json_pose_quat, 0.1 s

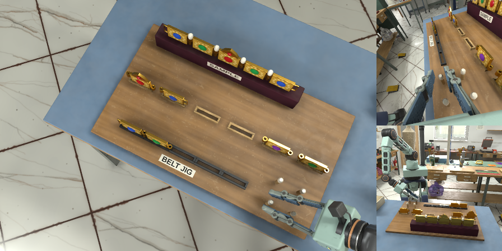R 493 -9 82, 28 76 -59, 94 -34 0, 28. Base. Camera 408 189 1039, 25 3 -97, 12 -99 0
{"arm": {"position": [0.493, -0.009, 0.082], "rotation": [0.262, -0.729, -0.511, -0.373], "gripper": 0.028}, "base": [0.000, 0.000, 0.000]}

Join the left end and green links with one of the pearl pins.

{"arm": {"position": [0.494, -0.010, 0.078], "rotation": [0.260, -0.730, -0.511, -0.373]}}
